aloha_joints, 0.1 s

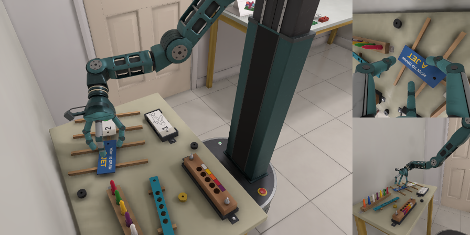R joints 11 33 54 67 -81 91, 604 67 63, 15 43 -89, -29 -84 -46, 76, tips 0 -47 153, 40 23 153, -40 23 153. Torso joints 675. Base. Camera 654 673 678, -34 -67 -66, -89 46 -1
[0.192, 0.580, 0.944, 1.173, -1.418, 1.580, 0.52, 0.000, -0.047, 0.153, 0.040, 0.023, 0.153, -0.040, 0.023, 0.153, 0.675, 0.000, 0.000, 0.000]

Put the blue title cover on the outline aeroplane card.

[0.195, 0.602, 0.825, 1.189, -1.383, 1.489, 0.52, 0.000, -0.047, 0.153, 0.040, 0.023, 0.153, -0.040, 0.024, 0.153, 0.675, 0.000, 0.000, 0.000]
